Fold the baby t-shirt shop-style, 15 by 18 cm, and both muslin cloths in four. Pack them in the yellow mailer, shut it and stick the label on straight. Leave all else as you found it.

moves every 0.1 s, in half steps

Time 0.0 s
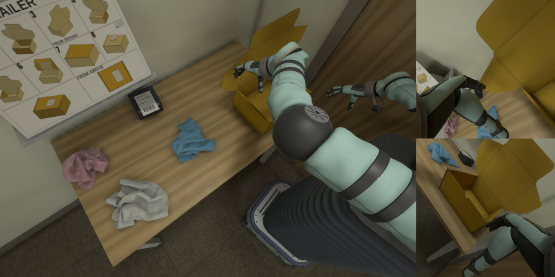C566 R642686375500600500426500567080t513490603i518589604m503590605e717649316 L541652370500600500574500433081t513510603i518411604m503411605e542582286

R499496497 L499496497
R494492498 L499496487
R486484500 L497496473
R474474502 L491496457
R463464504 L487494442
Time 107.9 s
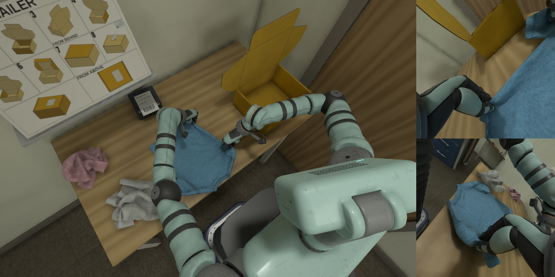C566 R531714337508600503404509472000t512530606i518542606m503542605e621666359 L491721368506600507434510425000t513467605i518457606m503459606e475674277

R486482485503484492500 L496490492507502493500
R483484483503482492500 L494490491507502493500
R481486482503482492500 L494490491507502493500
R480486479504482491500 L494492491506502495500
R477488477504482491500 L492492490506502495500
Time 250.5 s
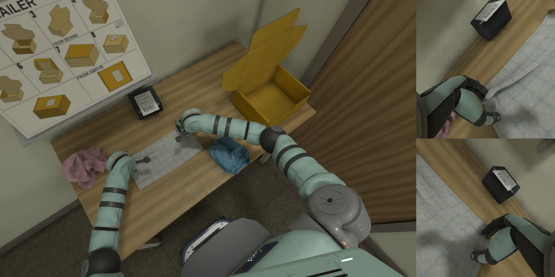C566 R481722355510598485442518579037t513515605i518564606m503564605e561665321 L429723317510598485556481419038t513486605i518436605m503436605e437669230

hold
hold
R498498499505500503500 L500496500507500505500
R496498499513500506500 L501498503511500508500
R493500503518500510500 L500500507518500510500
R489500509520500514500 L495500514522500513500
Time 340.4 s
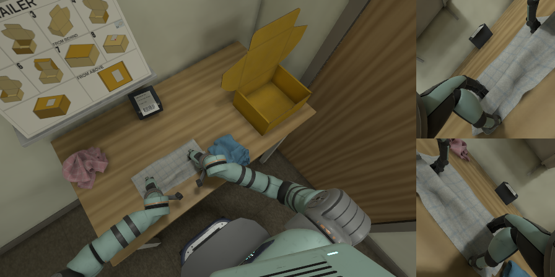C566 R495725321498600502435498576055t513505605i518573606m504573605e581700284 L455725293499600503554503416046t513490604i518431605m504431605e420663219

R501502498
L501500498
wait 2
R500502500t500494500i500506500m499507500 L500502500t500507500i500495500m500494500
R499502502t500486500i500511500m499514500 L499502502t500514500i500489500m500489500
R498500503t500480497i500512500m499522499 L498500503t500522498i500484500m500484500
R498500503t501480495i500510499m500520498 L498500503t501526495i500487499m500484500
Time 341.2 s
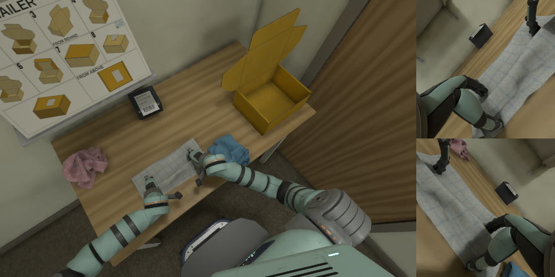C566 R495726322499600502435498576069t512500605i518581606m503581605e580700284 L455725294499600502554503416059t512496605i518424606m504424605e420663219

R498500503t501484494i500506498m500515497 L498500503t501521493i500490498
R498498503t501490495m501506499 L498498503t501514494m500493500
R496498502t500501501i500502499m500496501 L498498503t500501500m500496500
R496500502t499507504i500504499m500492502 L498500503t500493504m500497500
R498500503t500508504 L498500503
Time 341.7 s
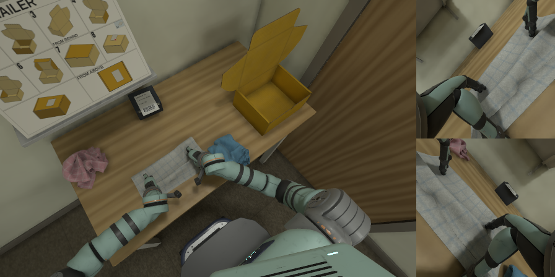C566 R493726323498600502435498576080t513484601i518586605m503594605e579700285 L454726295498600503554503416081t513518600i518414605m504410605e420663219

R497500505t500506502i500505498m500496501 L498500503t500493503
R497502505m500496501 L497500505i500496499
R498502503i499500500 L497500505i500495499
R498502503i500499500 L497500505
Ri500498501 L497500505i500499500
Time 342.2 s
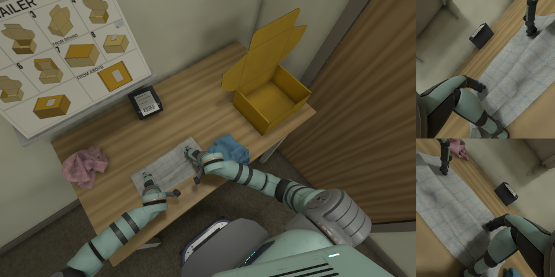C566 R493726324498600503435497576080t513490603i517590604m503589605e578700286 L453726296498600503554503416081t513511603i518411604m504409605e420662220

L498500506t499499500m500501500
L499502504
L499502502
Rt499500500 L499500502
R500500500
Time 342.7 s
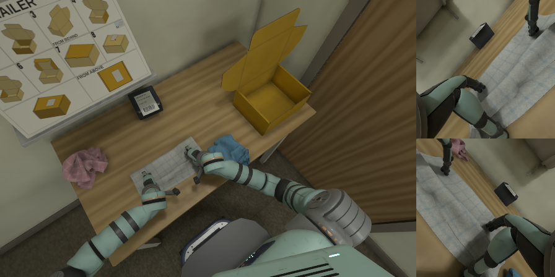C566 R492726324498600503435497576080t513490603i518589604m503589605e578700286 L452726297498600503554504416081t513511603i518411604m504410605e420662220

Rm501501500 Lt500499501
hold
hold
Rm500501500 Lt500498500
hold
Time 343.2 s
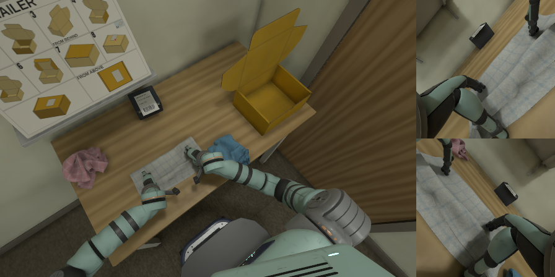C566 R492726324498600502435497576080t512489603i518589604m504589605e578700286 L452726297498600503554504416081t512511603i518411604m504410605e420662220

hold
hold
hold
Rm500501501 Lt501499501
hold
hold
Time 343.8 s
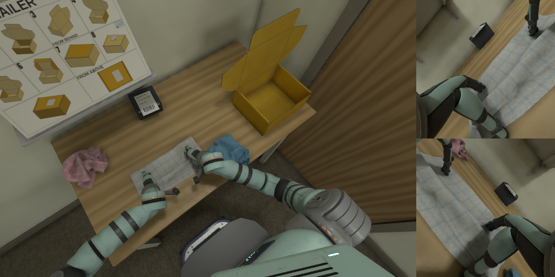C566 R492726324498600502435497576080t512489603i518589604m504590606e578700286 L452726297498600503554503416081t513510603i518411604m504410605e420662220

Rm500501500
L501500498498500499500t501500500
R501496498496498495500 L501496498495502497500t500500499m499501501
R501492498493494493500 L500492500491504496500
R500488500490494493500m500499500 L498488499489506495500t499501500
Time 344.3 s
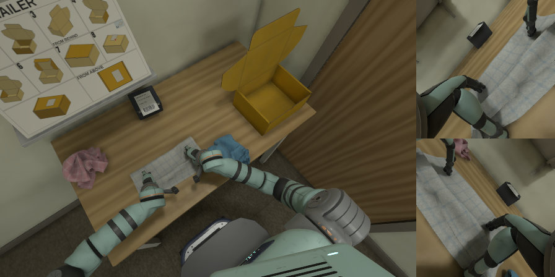C566 R492725324501600499433502574080t512489603i518589604m504591605e577699287 L452725297500600498552498415081t513510603i518411604m503410606e420661221

R500486500490496493500 L499486497490504493500m500501500
L501490498493502495500
L501494498
Lm501499500
hold
hold
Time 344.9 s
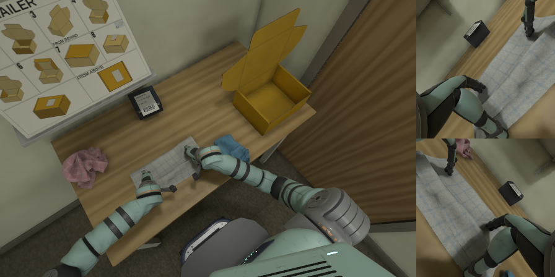C566 R492724324504600496432506573080t512489603i518589604m504590605e575699288 L452724297503600494551494414081t512511603i518411604m503411606e419658222

R503498495t500511502i500495501m500494500 L503498495t500490501i500508501m500506499
R507498490t500517502i500489501m500488500 L507498490t500485501i500514501m500511499
R509496487t500516501i500488501m500488500 L510496485t500485501i500514501m500511500
R511496484t500512500i500488500m500488500 L513496482t500488500i500512500m500512500
R513496482t500510500i500489500m500488500 L511498481t500488500i500511500m500513500
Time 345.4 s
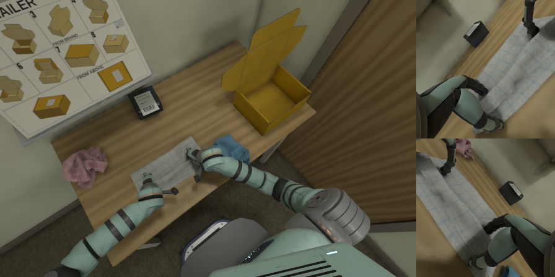C566 R494724322504600496432506573058t512506605i518576606m504578605e577700286 L454724295503600494551494414059t513495605i517426606m504422605e419659220

R513498482i500489500m500488500 L511498481t500494500i500510500m500512500
R513498482i500500499m499500500 L513496482502500501500t500495500i500505500m500507500
R513498482t501511499i500497500m500500499 L513496482t500496500i500503500m500505500
R513496482t500502500i500496500m500496500 L511498481t500497500i500502500m500501500
R513496482t501504499m500495500 L512498479t501491499i500507499m500503500
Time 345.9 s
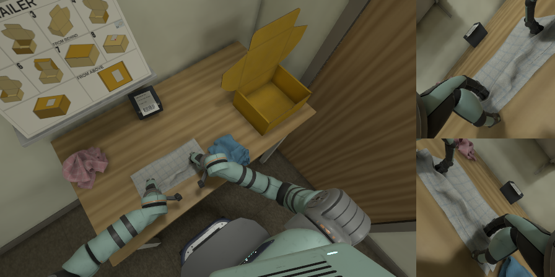C566 R498724317504600496432506573039t513517604i518568605m503570605e580701282 L457724290503600495551495414039t513486605i517435606m504434605e418661218

R513498482t500497500i500499500m500499500 L513498482t500499500i500502500m500501500
R513498482t500499500i500499500m500499500 L513498482t501492499i500506499m500504500e498498499
R513498482t500498500i500499500m500498500 L513498482t500503500i500497500m500501500
R513498482 L513496482
R513496482 L513496482m500499500
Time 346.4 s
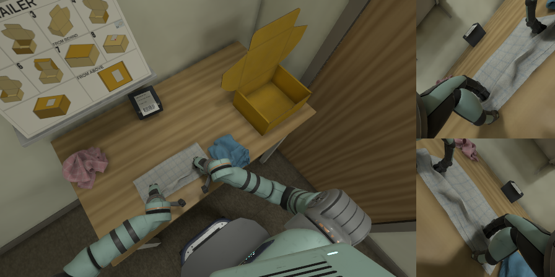C566 R501724312504600496432506573037t513515604i518565605m503565605e583702278 L460724285503600495551495414033t513483604i517438605m504437605e418661217

R513496482m500499500 L511498481
R513496482 L511498481
R513498482 L513496482
R510498485 L510498485
R505498489 L508498489
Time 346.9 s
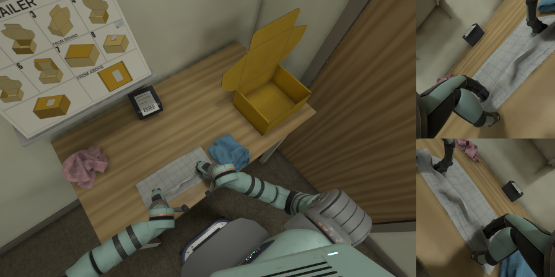C566 R504724308504600496432505573037t513515604i518564605m503564605e586702275 L463724281503600495551495414037t513485604i517436605m504436605e418663215

R505498493
hold
L501498498
hold
R499496497 L501496498
R499486494 L502486494
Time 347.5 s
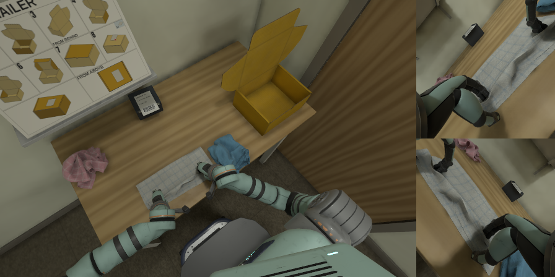C566 R504724307504600496432506573037t513515604i518564605m503564605e587702274 L464724280503600495551494414037t513485604i517436605m504436605e418663215

R499474494502500501500e492500504 L502474490503502499500
R496462492502494501500 L496462488503506499500
R489454492502486501500 L490454490502512501500
R480452498502478504500 L482452495503518502500
R475456505502472504500 L474454502503524502500
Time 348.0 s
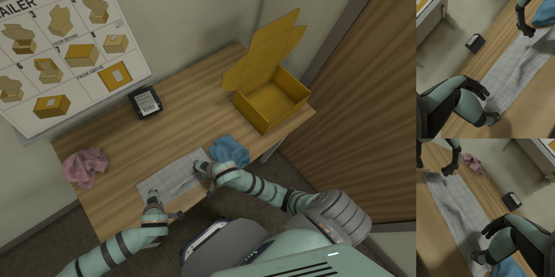C566 R501713306502600498423503564037t513515604i518564605m503564605e582702277 L461713278501600498541497409037t513485604i517436605m504436605e413657211

R470456511502470504500 L469456506502526501500e468444476
R467458516502470504500 L465456508503526499500e472442473
R465458515503470502500 L466460510504524501500e477448474
R466460513503472502500 L467464509503526502500e481454475
R465462512501472503500 L470466508502526501500
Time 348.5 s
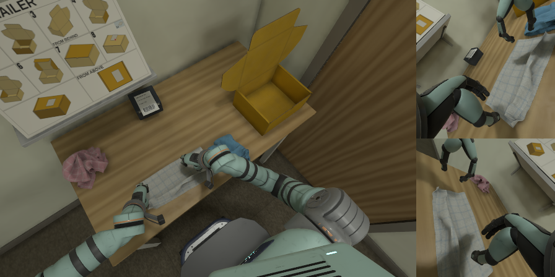C566 R491702310500600501408500540037t513515604i518564605m503564605e574698290 L451702280500600500517500401037t513485604i517436605m504436605e407643204

R463460511499472502500 L473468508500524500500
R463462511500472500500 L474470509500524500500
R463466511500472500500 L474474509500524500500
R469472510500478500500 L480480508500520500500
R478478507501484503500 L487486505500514500500
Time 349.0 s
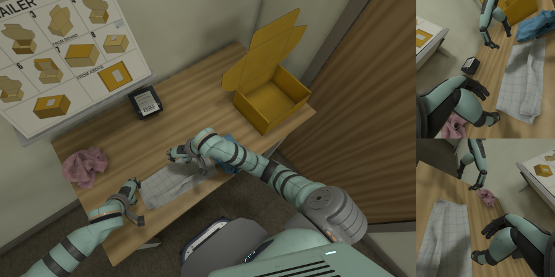C566 R481694313500600500401500517037t513515604i518564605m503564605e564691301 L444696283500600500496500400037t513485604i517436605m504436605e405633199

L493490503500508500500
R500494500500498500500
hold
hold
R508504498500506500500t500498500i500502500m500502500 L508504498500494500500
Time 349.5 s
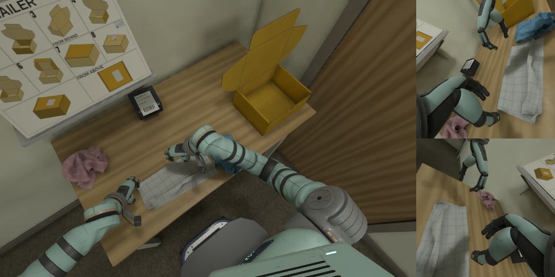C566 R480693314500600500401500515037t513515604i518564605m503564605e563690302 L444696283500600500494500400037t513485604i517436605m504436605e404632199

R515510496500514500500 L514510500500488500500t500499500i500501500m500501500
R523516494500524500500 L523514502500482500500
R529520493500530500500 L529518501502478501500
R530524492500530500500 L530522502502476501500
R528526491500530500500 L528522502500474500500
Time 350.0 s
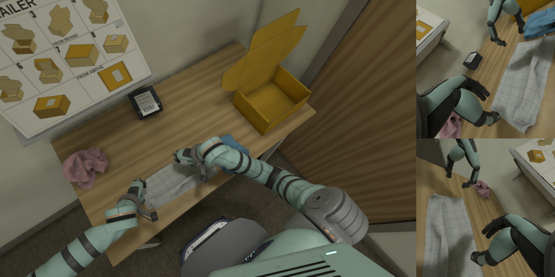C566 R487699312500600500408500539040t513513604i518566605m503566605e569695296 L450701284500600501514500401035t513484604i517437605m504437605e406639204

R527526492500532500500 L528522502500474500500
R526526494500532500500 L528524502500476500500
R526528494500532500500 L527524504502476501500
R525528493502532501500 L526524501502476501500
R523528492502530501500 L526524501502478501500
